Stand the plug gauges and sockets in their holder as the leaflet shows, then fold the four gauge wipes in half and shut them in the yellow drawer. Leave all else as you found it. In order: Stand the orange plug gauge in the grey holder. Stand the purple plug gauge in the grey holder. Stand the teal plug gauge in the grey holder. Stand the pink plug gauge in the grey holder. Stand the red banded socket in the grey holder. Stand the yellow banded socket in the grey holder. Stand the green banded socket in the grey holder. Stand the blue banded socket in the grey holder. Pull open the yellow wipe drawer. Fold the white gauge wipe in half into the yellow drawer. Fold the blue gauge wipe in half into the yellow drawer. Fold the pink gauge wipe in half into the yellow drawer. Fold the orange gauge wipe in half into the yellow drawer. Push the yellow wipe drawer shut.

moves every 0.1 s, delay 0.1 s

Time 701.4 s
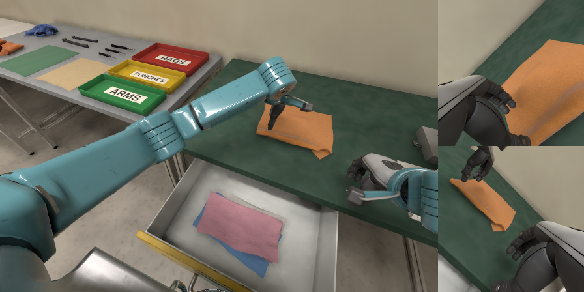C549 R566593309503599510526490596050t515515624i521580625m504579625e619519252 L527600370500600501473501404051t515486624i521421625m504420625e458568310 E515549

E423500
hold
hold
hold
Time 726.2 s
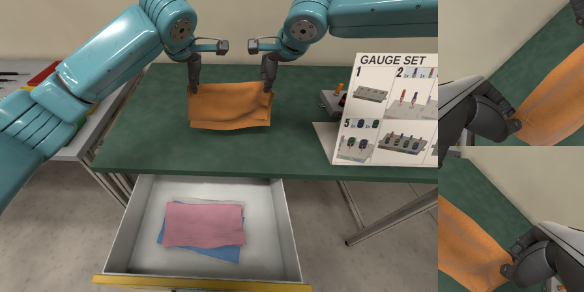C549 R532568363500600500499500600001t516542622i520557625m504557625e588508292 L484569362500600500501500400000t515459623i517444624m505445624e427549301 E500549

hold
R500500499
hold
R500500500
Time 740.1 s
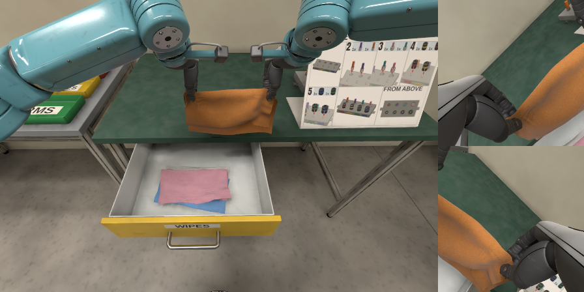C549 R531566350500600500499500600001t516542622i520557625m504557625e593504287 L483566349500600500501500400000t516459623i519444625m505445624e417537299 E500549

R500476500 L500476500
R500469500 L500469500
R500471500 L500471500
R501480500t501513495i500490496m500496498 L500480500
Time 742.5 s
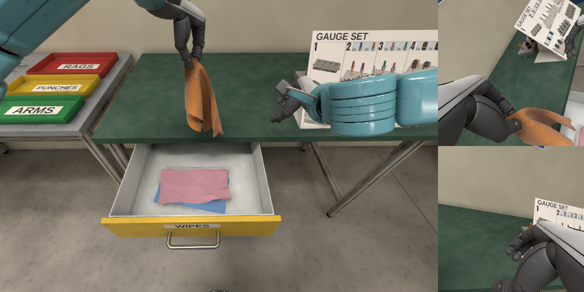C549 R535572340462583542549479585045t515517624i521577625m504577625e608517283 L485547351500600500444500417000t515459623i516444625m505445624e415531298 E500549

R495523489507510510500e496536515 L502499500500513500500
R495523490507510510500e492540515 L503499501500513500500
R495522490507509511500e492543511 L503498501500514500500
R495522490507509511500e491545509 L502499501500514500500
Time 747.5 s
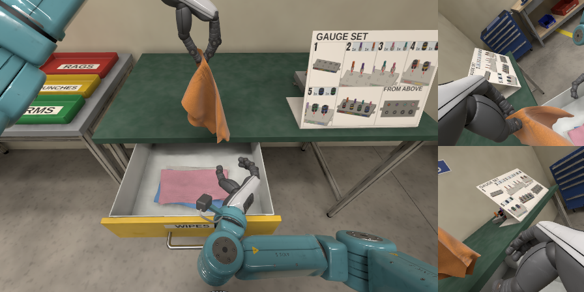C549 R508599319466528590594500535045t515517624i521577625m504577625e569602267 L490544352500600500402500481000t516459623i516444625m505445623e428529301 E500549

hold
hold
hold
hold
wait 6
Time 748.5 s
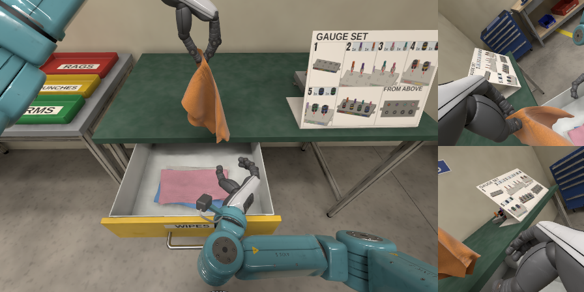C549 R508599319466528590594500535045t515517624i521577625m504577625e569602267 L490544352500600500402500481000t516459623i516444625m505445623e428529301 E500549

hold
hold
hold
hold
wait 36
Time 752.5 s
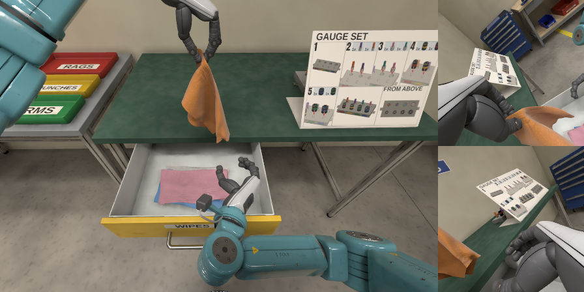C549 R508599319466528590594500535045t515517624i521577625m504577625e569602267 L490544352500600500402500481000t516459623i516444625m505445623e428529301 E500549

hold
hold
hold
hold
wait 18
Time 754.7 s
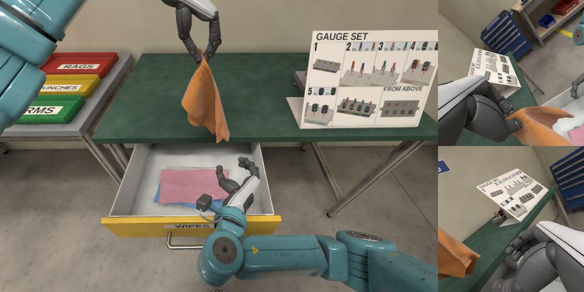C549 R508599319466528590594500535045t515517624i521577625m504577625e569602267 L490544352500600500402500481000t516459623i516444625m505445623e428529301 E500549

hold
hold
hold
hold
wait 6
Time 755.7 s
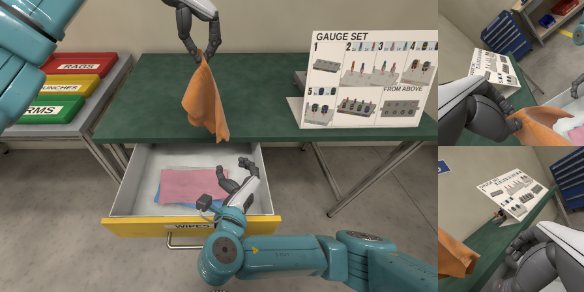C549 R508599319466528590594500535045t515517624i521577625m504577625e569602267 L490544352500600500402500481000t516459623i516444625m505445623e428529301 E500549

hold
hold
hold
hold
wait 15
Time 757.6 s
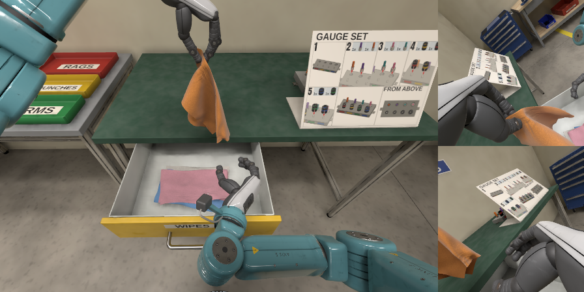C549 R508599319466528590594500535045t515517624i521577625m504577625e569602267 L490544352500600500402500481000t516459623i516444625m505445623e428529301 E500549

hold
hold
hold
hold
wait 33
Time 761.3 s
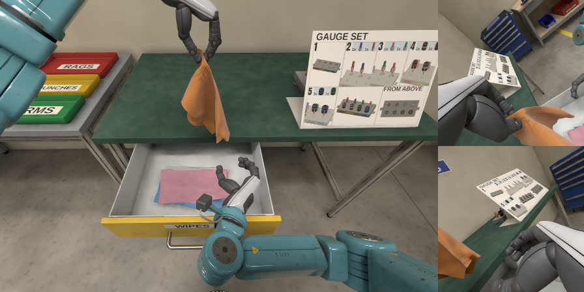C549 R508599319466528590594500535045t515517624i521577625m504577625e569602267 L490544352500600500402500481000t516459623i516444625m505445623e428529301 E500549

hold
hold
hold
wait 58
R499503509502501501500t500502500i500499500m500499500e497503496 L500499498
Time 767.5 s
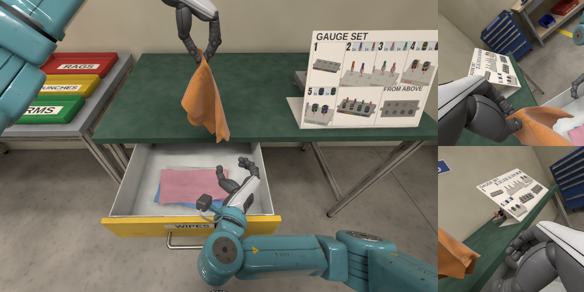C549 R508599319466528590594500535045t515517624i521577625m504577625e569602267 L490544352500600500402500481000t516459623i516444625m505445623e428529301 E500549

R497505517505503501500t500506500i500493500m500494500e493506492 L500497495
R495506521506504502500i500489500m500490500e489507490 L500497494
R495506521506504502500t500505500i500495500m500495500e487506490 L500497494
R495506521506503502500t500504500i500496500m500495500e486505491 L500497494
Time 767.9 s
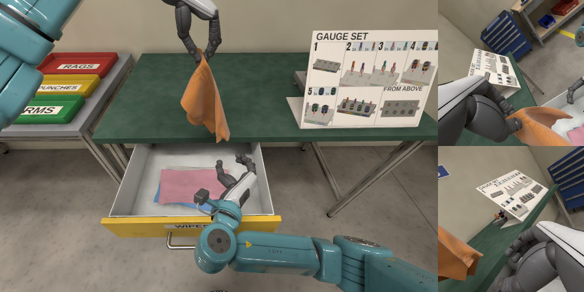C549 R507601326469521593595500531032t515522624i521569625m504569625e565604264 L490543350500600500402500481000t516459623i516444625m505445623e427529301 E500549

R495506521506503502500t500504500i500498500e486505492 L500497494
R496506521506503502500t500501500i500498500m500499500e484504493 L500497494
R496506519505503501500t501508498i500494499m500497499e484503495 L500497494
R497504512503502501500t500502500i500499500m500499500e489501497
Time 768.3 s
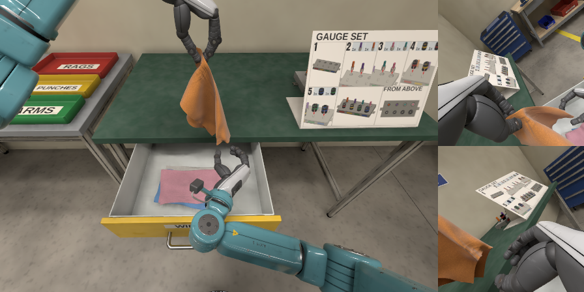C549 R505603335474512596596500527026t515526624i521566625m504567625e559606261 L490542348500600500402500481000t516459623i516444625m505445623e425529301 E500549

Rt500506499i500497499m500498500
Rt500498501i500502501m500501501
Rm500501500
hold
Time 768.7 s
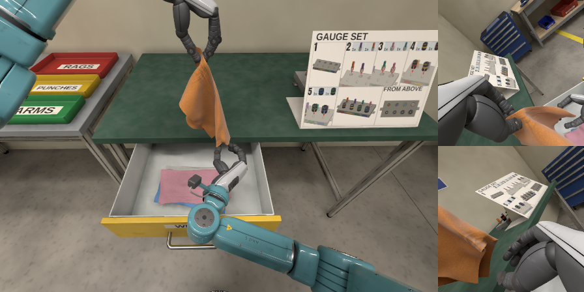C549 R504604337475510596597500525021t515529624i521565625m504566625e557606260 L490541347500600500402500481000t516459623i516444625m505445623e425529301 E500549

Ri500501500
hold
hold
hold
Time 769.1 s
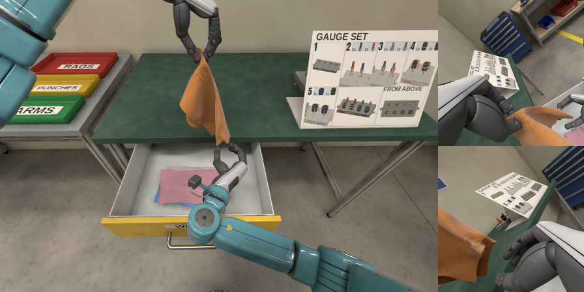C549 R504604337475510596597500525024t515528625i521566626m504566625e557606260 L490541347500600500402500481000t516459623i516444625m505445623e425529301 E500549

hold
hold
hold
hold
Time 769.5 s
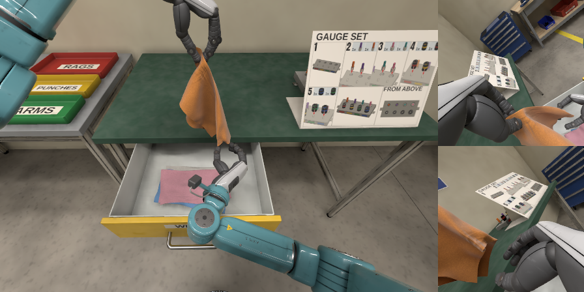C549 R504604337475510596597500525024t515528625i521566626m504566625e557606260 L490541347500600500402500481000t516459623i516444625m505445623e425529301 E500549

hold
hold
hold
hold
hold
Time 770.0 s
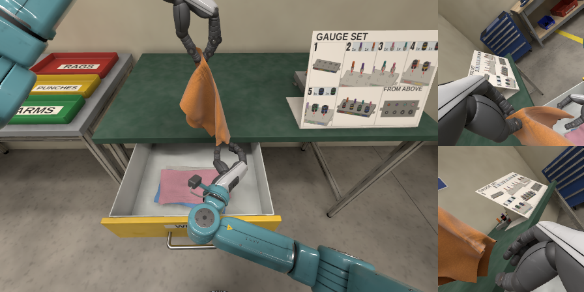C549 R504604337475510596597500525024t515528625i521566626m504566625e557606260 L490541347500600500402500481000t516459623i516444625m505445623e425529301 E500549

hold
hold
hold
hold
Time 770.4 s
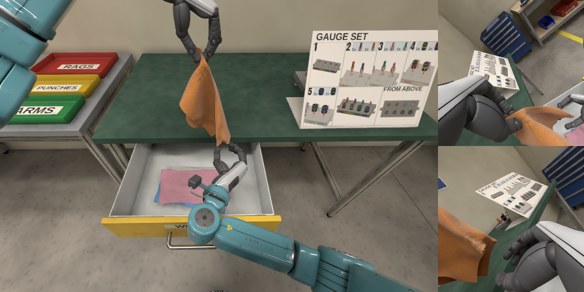C549 R504604337475510596597500525024t515528625i521566626m504566625e557606260 L490541347500600500402500481000t516459623i516444625m505445623e425529301 E500549

hold
hold
hold
hold
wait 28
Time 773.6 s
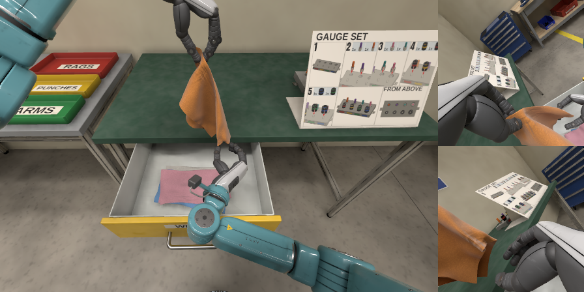C549 R504604337475510596597500525024t515528625i521566626m504566625e557606260 L490541347500600500402500481000t516459623i516444625m505445623e425529301 E500549

hold
hold
hold
hold
hold
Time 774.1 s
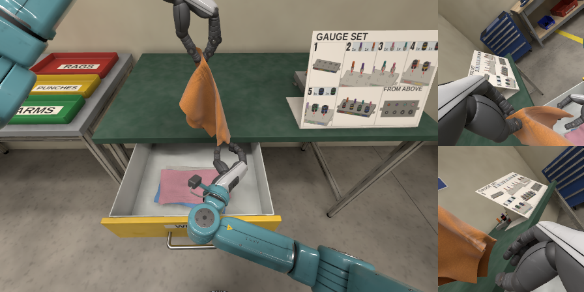C549 R504604337475510596597500525024t515528625i521566626m504566625e557606260 L490541347500600500402500481000t516459623i516444625m505445623e425529301 E500549

hold
hold
hold
hold
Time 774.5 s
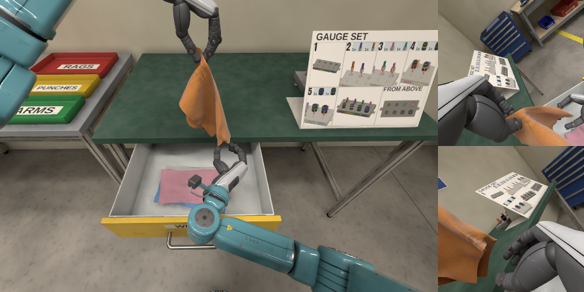C549 R504604337475510596597500525024t515528625i521566626m504566625e557606260 L490541347500600500402500481000t516459623i516444625m505445623e425529301 E500549

hold
hold
hold
hold
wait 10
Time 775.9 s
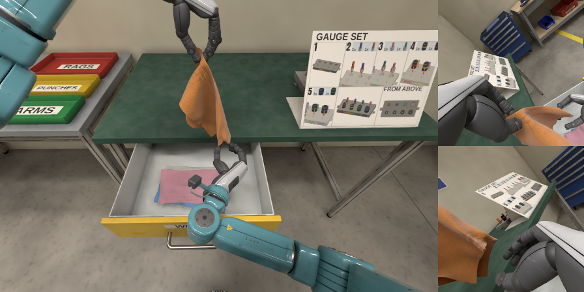C549 R504604337475510596597500525024t515528625i521566626m504566625e557606260 L490541347500600500402500481000t516459623i516444625m505445623e425529301 E500549

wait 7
R503500502500494500500t500501500i500499500m500499500
R506499504500488500500
R508499504500484500500
R508499504500484500500e535498496
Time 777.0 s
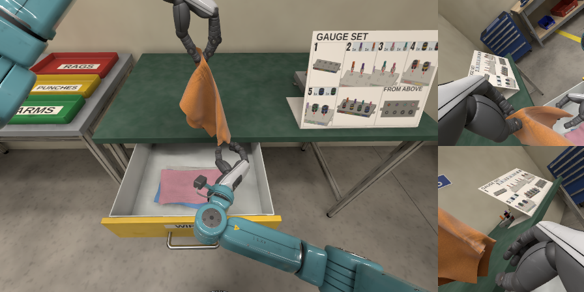C549 R505603338464510593593500536022t515528625i521566626m504566625e567606261 L490541347500600500402500481000t516459623i516444625m505445623e425529301 E500549

R507500504500484500500e532499492
R507500504500484500500e530499489
R508499504501484500500e529498489
R507499503501486500500e526497491
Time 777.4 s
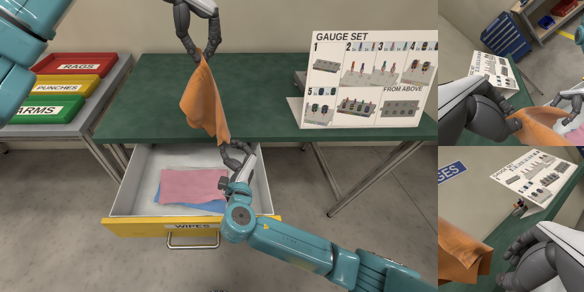C549 R508603340444511582583500556022t515528625i521565626m504565625e579605257 L490541347500600500402500481000t516459623i516444625m505445623e425529301 E500549

R504500502500491500500e516498494
hold
hold
hold
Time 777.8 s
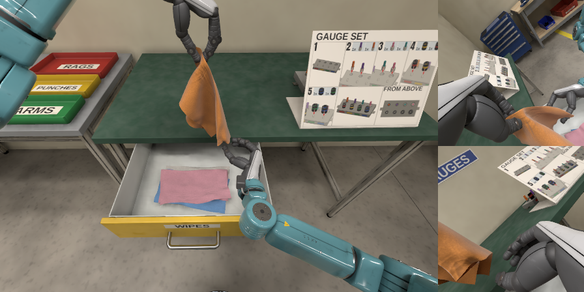C549 R509603340435510575576500565022t515528625i521565626m504565625e583604255 L490541347500600500402500481000t516459623i516444625m505445623e425529301 E500549

R501500500
hold
hold
hold
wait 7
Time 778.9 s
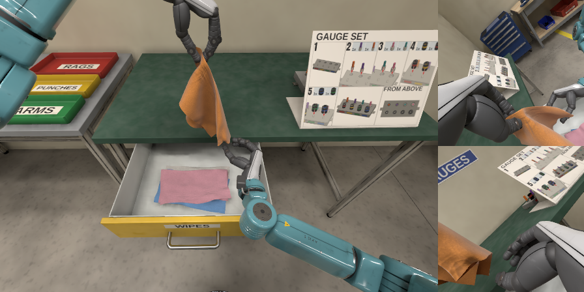C549 R509603340435510576576500565022t515528625i521565626m504565625e584604255 L490541347500600500402500481000t516459623i516444625m505445623e425529301 E500549

hold
hold
hold
hold
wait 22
